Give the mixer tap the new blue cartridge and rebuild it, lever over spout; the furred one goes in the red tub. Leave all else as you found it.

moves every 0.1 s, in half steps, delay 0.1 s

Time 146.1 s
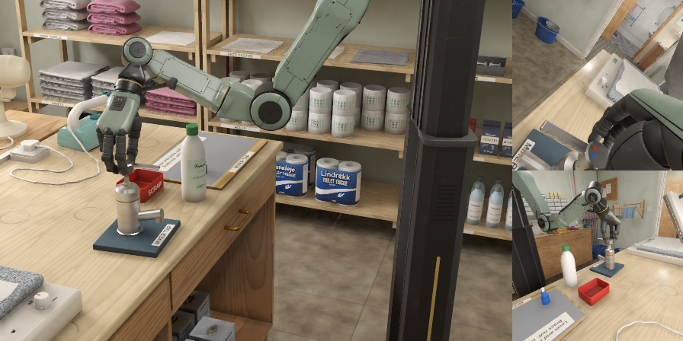C523 R424662640500600500467500406030t519532648i530582650m507581650r486552567e510634665

R489506411500520500500t503533488i498483495m501483493
R486514401500522500500t503531489i498484495m500484493
R488530401500522500500t503529490i498485496m499484494
R489546407498524502500t503528491i498486496m500485494
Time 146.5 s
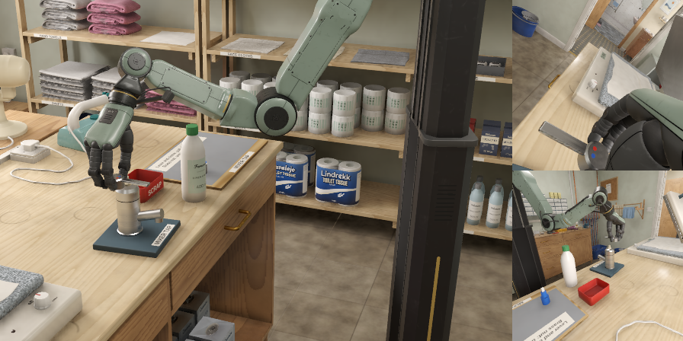C523 R421665620501600500452501412031t519532648i531582650m508581650r486552567e512635658

R490558416498524502500t502527491
R489566420498524502500m500486495
R489570422500524502500t502527492i498487496
R490574428500522502500
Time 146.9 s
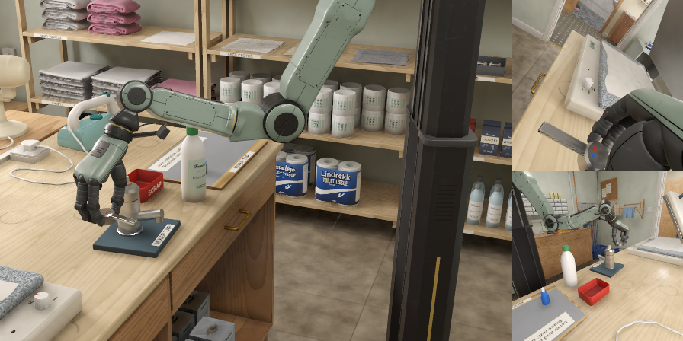C523 R419678601501600500437500422031t519531648i531582650m508581650r486552567e515636650

R492582440497522504500t503526492
R496588455497520504500
R499582478500512502500m499487495
R499568494
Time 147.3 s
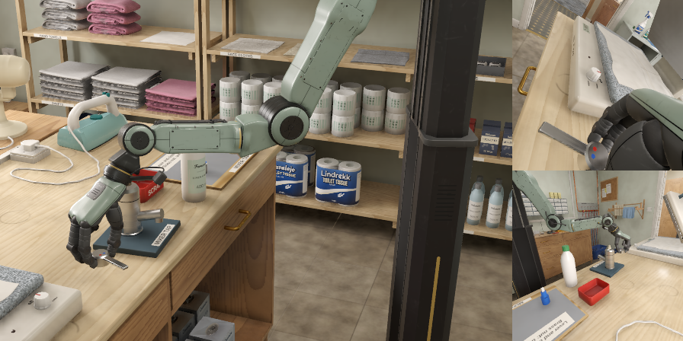C523 R417696589500600500426500432031t519531648i531581649m508581650r486552567e517636644

R500548500
R500528502
R500510502
hold
